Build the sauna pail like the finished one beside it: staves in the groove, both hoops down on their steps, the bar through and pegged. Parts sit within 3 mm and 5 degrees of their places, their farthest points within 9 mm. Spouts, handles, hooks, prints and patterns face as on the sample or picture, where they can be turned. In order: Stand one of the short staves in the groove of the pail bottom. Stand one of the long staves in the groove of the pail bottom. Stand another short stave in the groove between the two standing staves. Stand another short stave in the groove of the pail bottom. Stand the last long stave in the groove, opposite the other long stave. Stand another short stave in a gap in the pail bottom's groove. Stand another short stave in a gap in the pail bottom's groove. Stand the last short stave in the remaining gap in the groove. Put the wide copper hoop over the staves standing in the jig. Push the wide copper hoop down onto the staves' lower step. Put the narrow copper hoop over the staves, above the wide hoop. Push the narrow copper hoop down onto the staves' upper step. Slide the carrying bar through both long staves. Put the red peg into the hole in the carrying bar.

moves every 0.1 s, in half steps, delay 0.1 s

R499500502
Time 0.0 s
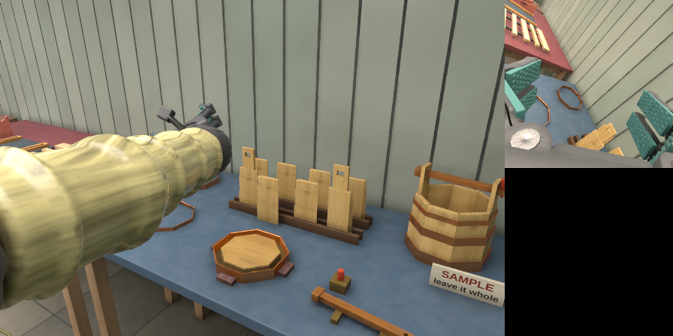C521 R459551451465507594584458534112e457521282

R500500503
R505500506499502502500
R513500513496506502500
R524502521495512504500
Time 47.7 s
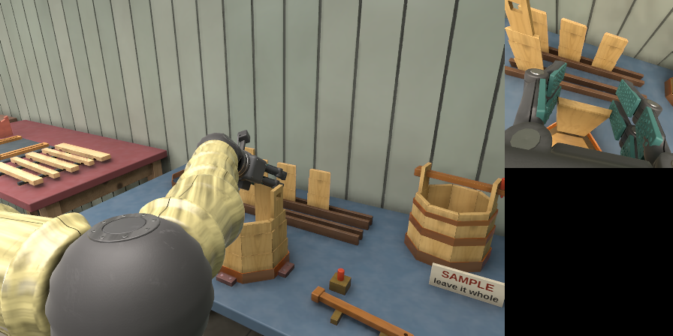C521 R507590467546554571584500445066e477544307

R499510502
R500510500
R500510500
R499512502
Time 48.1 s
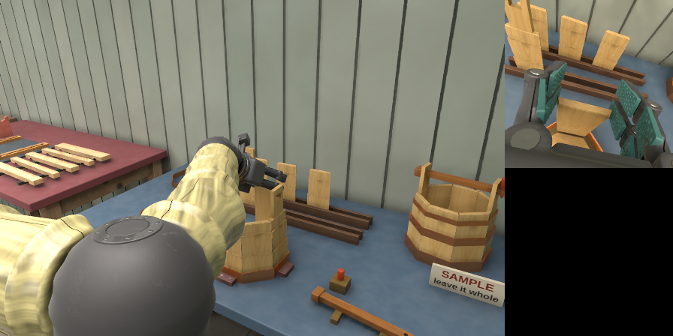C521 R507592467546554571584500445066e477545307

R499512502
R497510500
R498510499
R500510500
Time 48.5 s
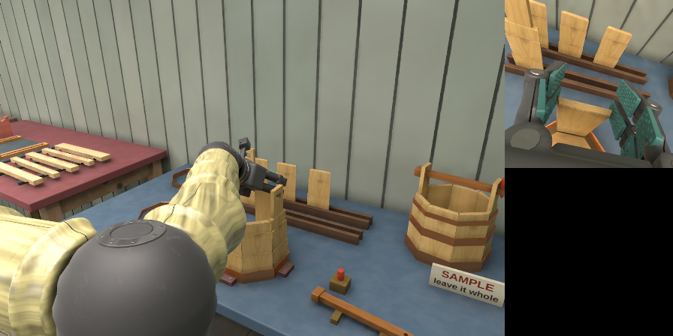C521 R507594467546554571584500445066e477546307

R499510502
R499510502
R497510500
R497512500
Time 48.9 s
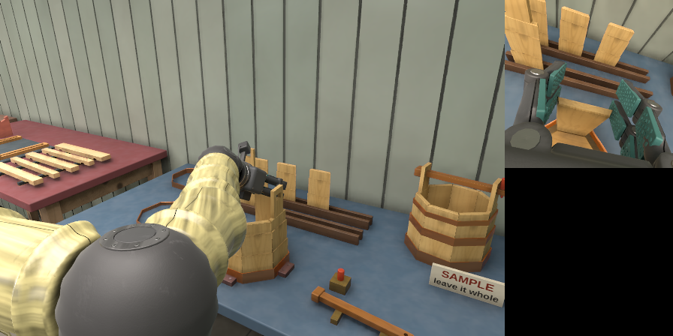C521 R507596467546554571584500445066e477547308

R500510500
R500510500
R499500502
hold
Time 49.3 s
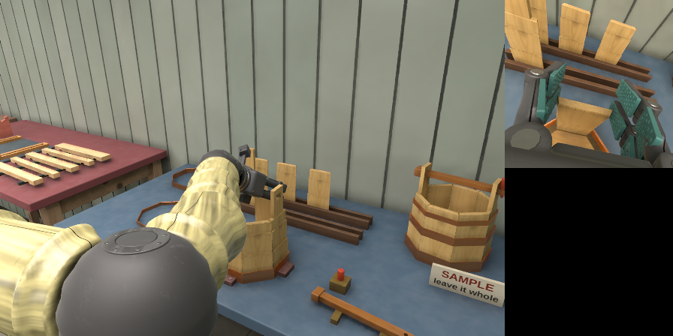C521 R507598467546553571584500445066e477548308

hold
hold
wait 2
R500498500500500500514
hold
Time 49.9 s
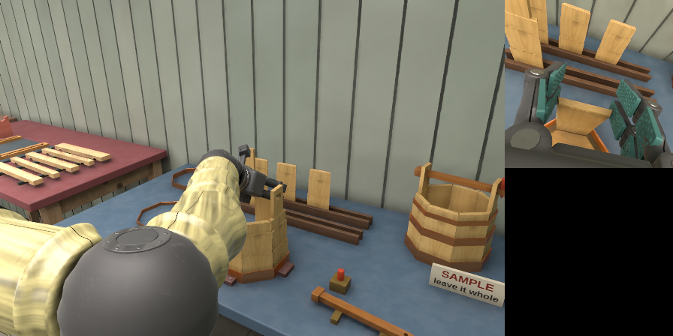C521 R507598467546554570584500445066e477547308

hold
hold
R499494502
R498482503
